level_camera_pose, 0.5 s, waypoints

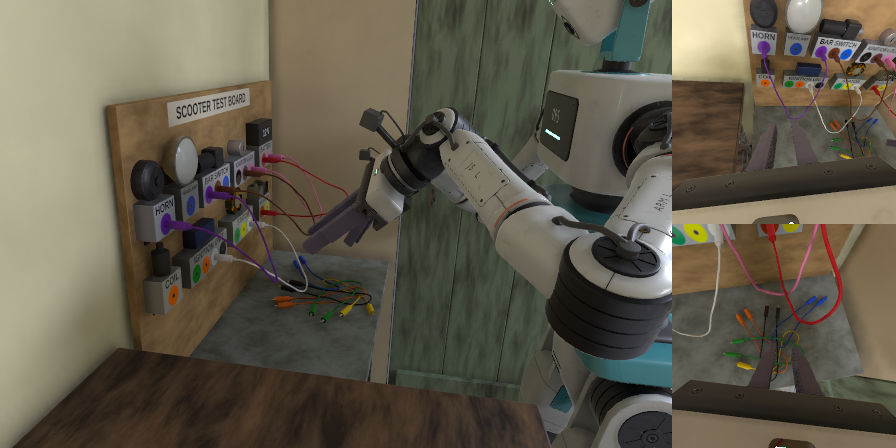R 57 434 1153, -45 88 15, 44 7 89, 29. L -23 276 729, -67 68 30, 17 -25 95, 26. Base. Camera 1320, 1 33 95, 100 -3 0
R514608538455588515544507589029 L494569432433568530517475595026 B500500500

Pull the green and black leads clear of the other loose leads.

R518636552479597512551500586029 L494569432433568530516475595026
